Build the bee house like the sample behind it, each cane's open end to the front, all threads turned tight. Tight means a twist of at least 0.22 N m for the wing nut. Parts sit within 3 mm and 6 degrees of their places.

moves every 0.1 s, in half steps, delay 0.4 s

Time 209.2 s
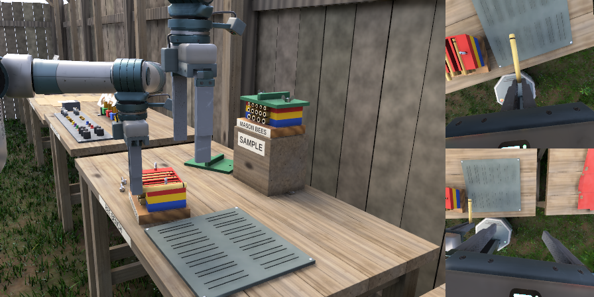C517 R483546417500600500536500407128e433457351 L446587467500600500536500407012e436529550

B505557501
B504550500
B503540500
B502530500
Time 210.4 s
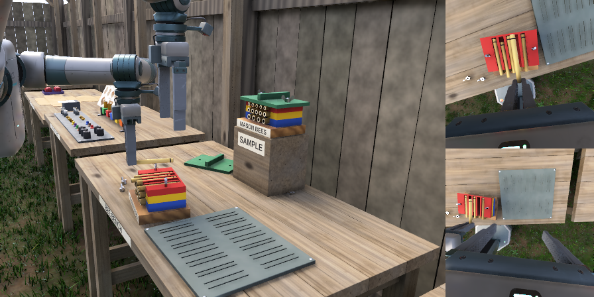C517 R470546462500600500536500407128e420458396 L433587512500600500536500407012e423529596

hold
hold
hold
hold
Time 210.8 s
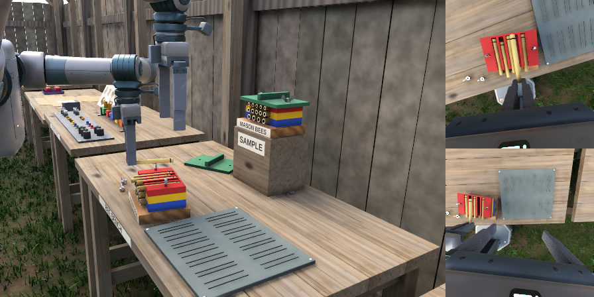C517 R469546463500600500536500407128e420458396 L433587513500600500536500407012e423529596

hold
L497514500
L499532498
L499560496
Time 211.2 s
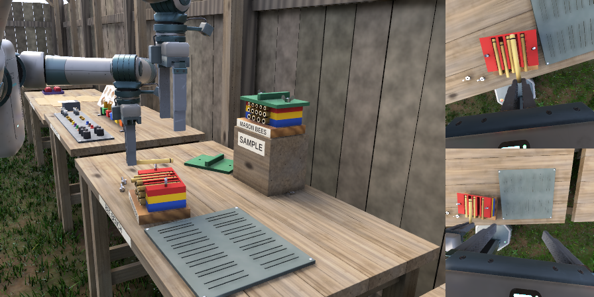C517 R469546462500600500536500407128e420458396 L433587512500600500536500407012e423529596

L499574496
L498572497500502500500
L499556498
L497542500
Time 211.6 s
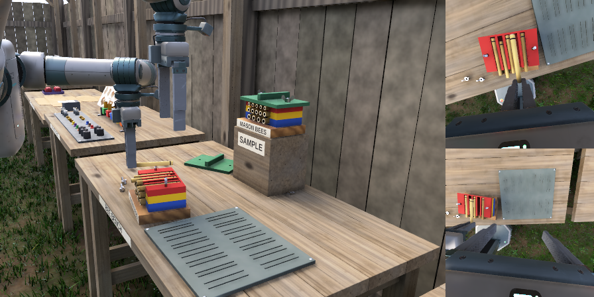C517 R469546463500600500536500407128e420458396 L433592512500600500536500407012e423532596

L497530500
L498520501
L498510501499500498510
L498502501500500500509
